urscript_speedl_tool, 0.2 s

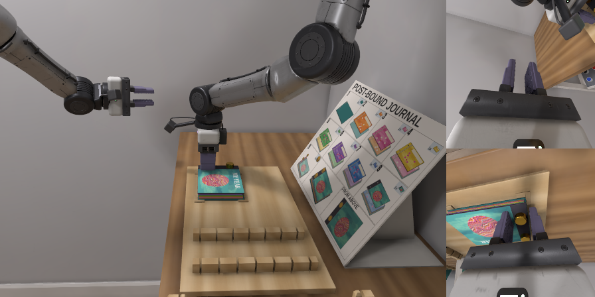R -29 404 892, 0 100 0, -7 0 100, 33. L -192 246 959, 94 6 32, -3 99 -10, 21. Base. Camera 452, 1 38 93, 100 -3 0

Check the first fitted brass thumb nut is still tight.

speedl(in_tool([-0.014, 0.001, -0.058, 0.00, 0.00, -0.43]), a=5) # right
rq_move(166) # right
speedl(in_tool([0.000, 0.000, 0.000, 0.00, 0.00, 0.00]), a=5) # left
rq_move(198) # left
set_base([0.000, 0.000, 0.00])
